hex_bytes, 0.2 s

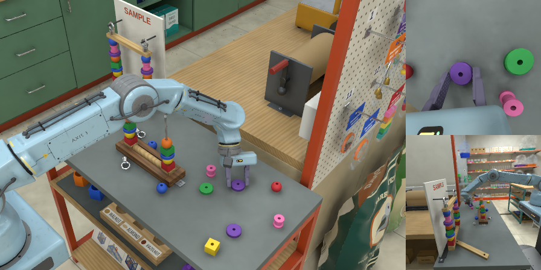R 98 946 893, 6 87 -50, -99 0 -12, 43. Camera 963, 1 65 76, 100 -2 0

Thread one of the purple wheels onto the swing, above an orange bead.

800800800800800800F58
